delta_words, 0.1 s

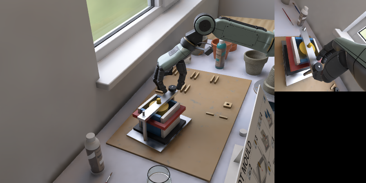R 86 573 895, 0 100 0, -99 0 -11, 38, tips 19 25 149, 31 82 150, 8 82 149, -13 49 76. Camera 1478, -4 55 84, 100 7 0

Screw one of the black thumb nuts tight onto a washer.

R right 0 cw 1 close 3t502502500i500498500m500498500r500499504
